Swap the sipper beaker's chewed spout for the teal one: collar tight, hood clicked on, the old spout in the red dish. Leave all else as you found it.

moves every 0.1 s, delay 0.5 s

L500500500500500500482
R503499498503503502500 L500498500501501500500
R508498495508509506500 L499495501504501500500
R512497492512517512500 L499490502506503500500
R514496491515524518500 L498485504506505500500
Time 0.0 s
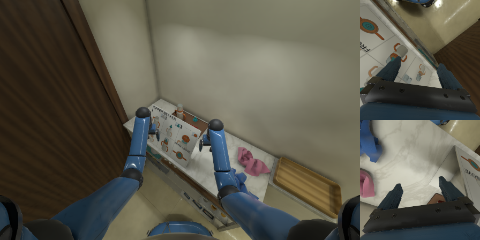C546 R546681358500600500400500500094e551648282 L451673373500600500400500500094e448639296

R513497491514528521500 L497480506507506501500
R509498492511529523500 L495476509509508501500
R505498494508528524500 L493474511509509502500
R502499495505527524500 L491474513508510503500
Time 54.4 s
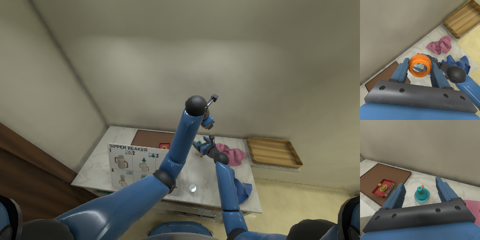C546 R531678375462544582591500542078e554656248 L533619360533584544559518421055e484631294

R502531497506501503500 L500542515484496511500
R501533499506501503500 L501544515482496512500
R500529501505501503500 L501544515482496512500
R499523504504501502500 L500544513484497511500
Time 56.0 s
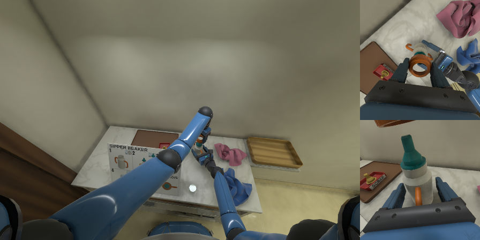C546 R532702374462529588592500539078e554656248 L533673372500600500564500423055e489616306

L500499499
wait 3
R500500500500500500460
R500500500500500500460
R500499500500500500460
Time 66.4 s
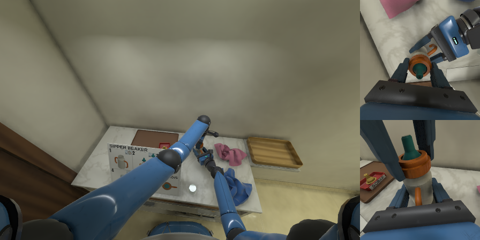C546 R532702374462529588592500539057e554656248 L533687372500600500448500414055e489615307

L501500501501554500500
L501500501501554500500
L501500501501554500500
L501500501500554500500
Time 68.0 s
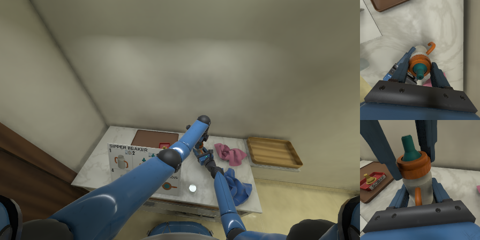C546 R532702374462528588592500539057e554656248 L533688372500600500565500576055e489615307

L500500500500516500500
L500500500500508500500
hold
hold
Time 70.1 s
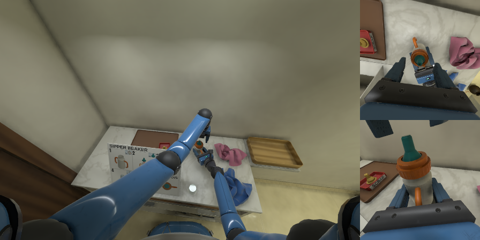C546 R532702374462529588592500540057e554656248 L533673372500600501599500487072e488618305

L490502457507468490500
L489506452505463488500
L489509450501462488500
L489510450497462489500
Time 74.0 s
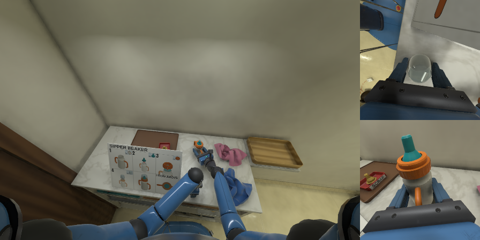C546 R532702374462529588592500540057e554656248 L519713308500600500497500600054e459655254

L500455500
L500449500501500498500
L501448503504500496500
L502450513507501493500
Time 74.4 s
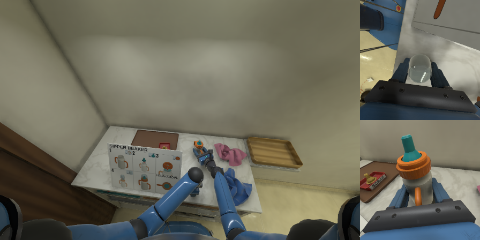C546 R532702374462529588592500540057e554656248 L519711308500600500497500600053e459655254

L505454524509502491500
L508463536508502493500
L510472544506503497500
L511480549503503500500
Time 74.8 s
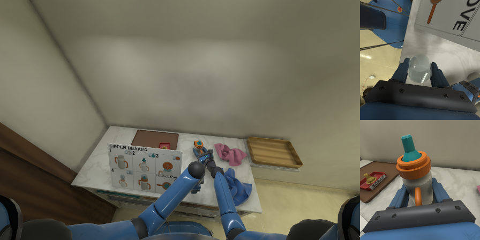C546 R532702374462529588592500540057e554656248 L519693308502600502497498600053e460655255

L511485551501503502500
L512489553498503504500
L512492552495503506500
L511493548493503508500
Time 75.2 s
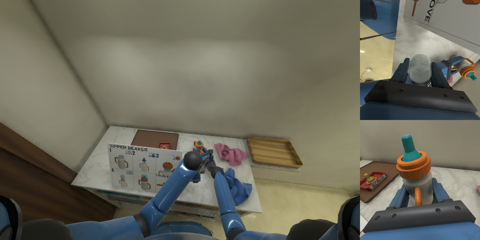C546 R532702374462529588592500539057e554656248 L521673318513598513499487599053e464653261

L510494545491503508500
L510497544493503506500
L511503546497503502500
L509513538500503500500
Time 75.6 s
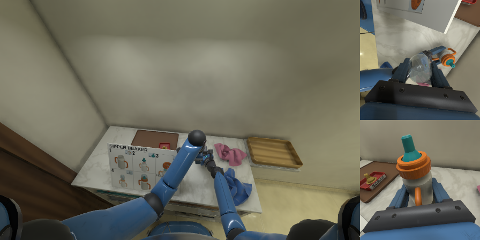C546 R532702374462529588592500540057e554656248 L526666340511599513504487599053e474645278

L504524520
L501529506
L501524500
L501517499
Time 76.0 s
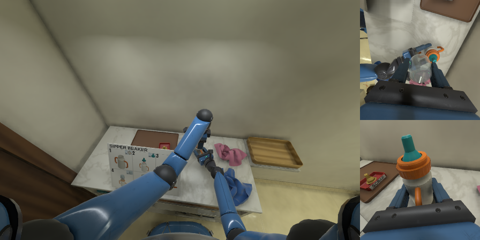C546 R532702374462529588592500540057e554656248 L530664361500600500510500600053e485626298

L500514499
L500510499
L500505499
hold
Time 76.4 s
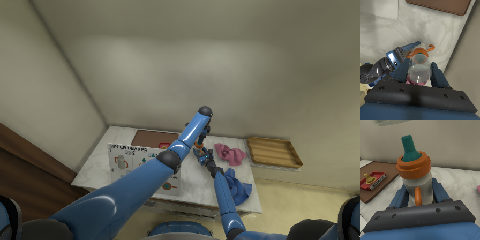C546 R532702374462528588592500539057e554656248 L533673372500600500512500599053e488617306

hold
L500499500
L500501500
L499503500
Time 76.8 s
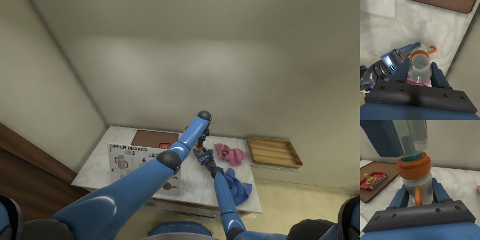C546 R532702374462529588592500539057e554656248 L533679372500600500512500599053e488617305

L499506500
L500508500
L500508500
L500508500
L500507500
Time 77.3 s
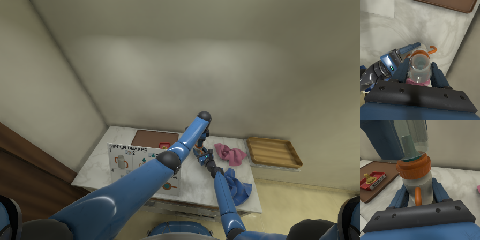C546 R532702374462529588592500540057e554656248 L533680372500600500512500599053e488617305

L500510499
L499511499
L499512499
L499509500
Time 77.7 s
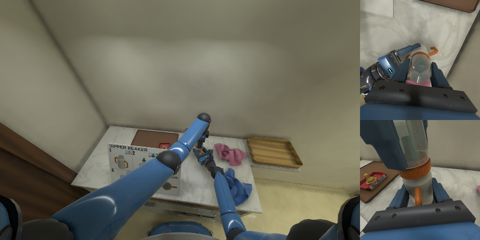C546 R532702374462529588592500540057e554656248 L533683372500600500512500599053e488617306

L499505499
L499501499
L499497500
L500494500
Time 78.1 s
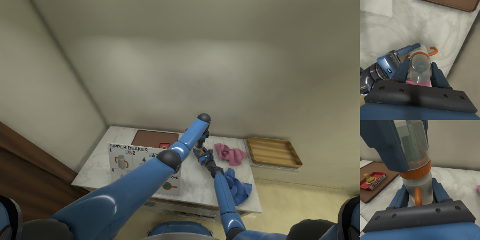C546 R532702375462529588592500539057e554656249 L533684372500600501512499599053e489616307

R500501500 L500494499
hold
hold
hold
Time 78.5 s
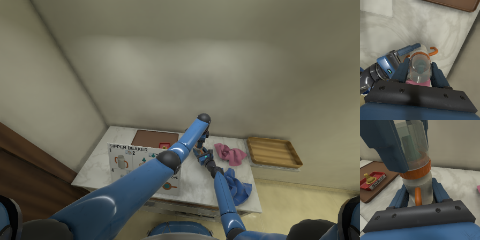C546 R532702374462529588592500539057e554656248 L533684372501600501512499599053e488617306

R500503500499500500533
hold
hold
hold
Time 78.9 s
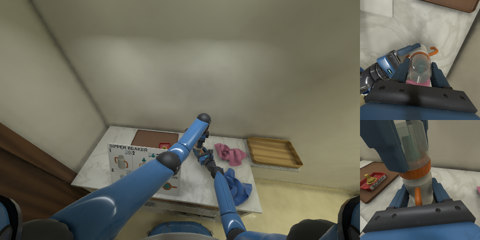C546 R532701374462528588592500540057e554656248 L533683372500600501512499599053e488618305

hold
hold
hold
hold
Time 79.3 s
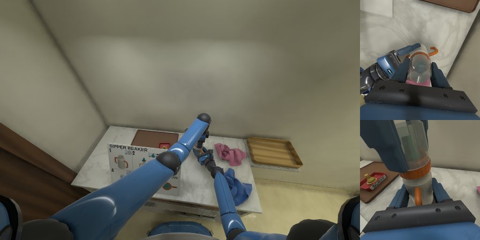C546 R532702374462528588592500540058e554656248 L533683372500600501512499599053e488618305

R501498497 L500497500
R504497492 L500491500
R507494484 L500481500
R511490474 L499469499
R513485468 L493463501500498500500
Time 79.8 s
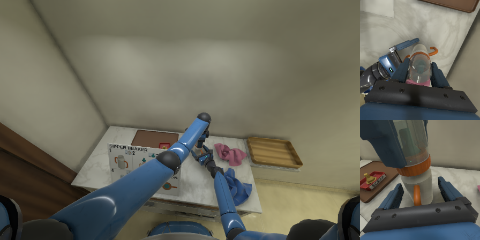C546 R532702374462529588592500540090e554656248 L533682372500600500512500599053e488617305

R513478468 L480465507500494500500
R512471471 L466474512500490500500
R510467475 L456488516499487500500
R508470480 L452498519499486500500
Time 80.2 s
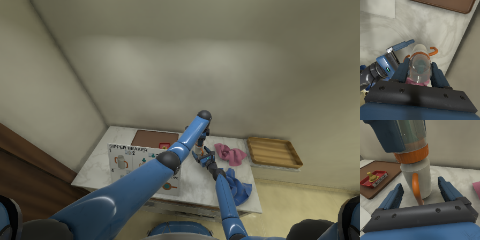C546 R534700369462529588592500540090e554656243 L533676372501600500512500599053e488617305

R506479487 L452500520500486501500
R503488493 L452501518500485501500
R502495497 L452501517500485500500
L452500516500486500500
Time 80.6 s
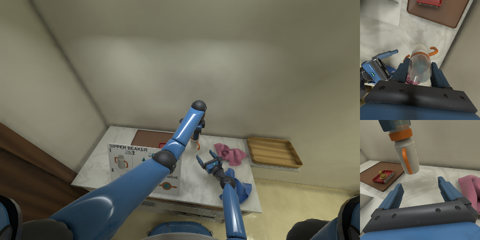C546 R540690356462529588592500540090e552655229 L522663376501600501501499600053e484619307

L451500515500486500500
R499500500 L450500513500486500500
L449500512500486501500
L450500511500486501500
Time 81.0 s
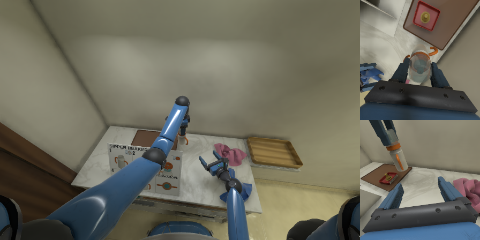C546 R542682350462529588592500540090e550653221 L500663384500600500478500598053e474621310

L450500509501486500500
L450500508501487500500
L449500508500487500500
L449500507500487500500
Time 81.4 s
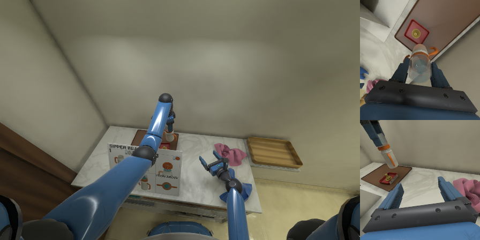C546 R542682350462529588592500540090e550653221 L478664390501600500458501591053e463621313

L449501507500487501500
L453505507500488501500
L462513505500489500500
L474521503500493500500
